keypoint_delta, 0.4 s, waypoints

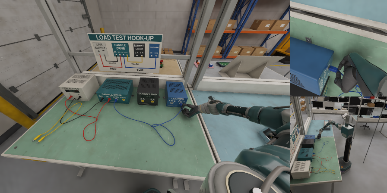R 270 558 499, -85 9 52, 9 100 -3, 0, tips 17 36 106, 18 56 108, 6 45 63, -10 41 57, -22 41 52. Base. Head -25 42. Camera 606, 0 67 74, 100 0 0

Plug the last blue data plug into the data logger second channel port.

R501496513501500501501500501t503519488i504480486m500500500r500501499l500500500 B500500500 E500500
